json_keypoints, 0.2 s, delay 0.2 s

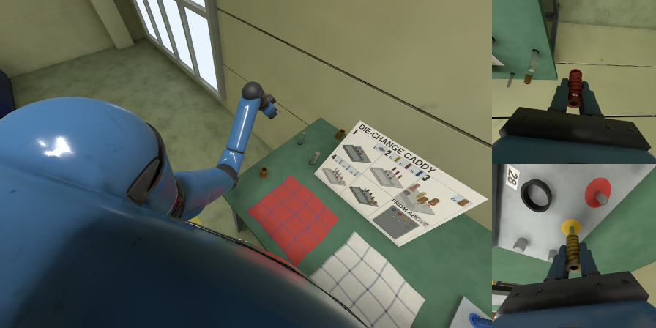R 353 -806 79, 15 -28 -95, 88 47 0, 24. L 695 296 190, 61 -12 -78, 35 93 13, 24. Base. Camera 88 38 760, 45 30 -84, 55 -83 0
{"right": {"points": [334.9, -771.7, 192.7, 333.3, -816.0, 79.0, 372.0, -795.4, 78.9]}, "left": {"points": [621.4, 311.1, 284.3, 702.4, 316.8, 193.2, 687.0, 275.8, 187.6]}, "base": [0.0, 0.0, 0.000]}

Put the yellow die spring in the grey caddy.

{"right": {"points": [335.2, -772.0, 160.0, 343.7, -810.9, 46.3, 362.3, -801.0, 46.3]}, "left": {"points": [621.3, 311.6, 284.6, 698.1, 306.0, 192.0, 691.0, 287.2, 189.5]}, "base": [0.0, -0.1, 0.000]}
